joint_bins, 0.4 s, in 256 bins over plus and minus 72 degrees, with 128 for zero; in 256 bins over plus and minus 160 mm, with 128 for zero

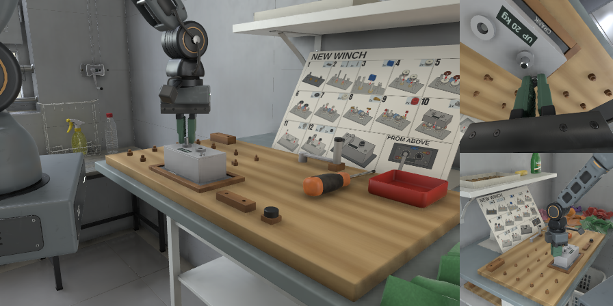R joints -17 12 129 0 39 -54, 386 100 85, -1 0 -100, -94 34 1, 8. Torso joints 449. Camera 234 -589 219, 33 92 -24, 94 -34 0

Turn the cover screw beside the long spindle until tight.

130 129 127 128 128 211 0 128
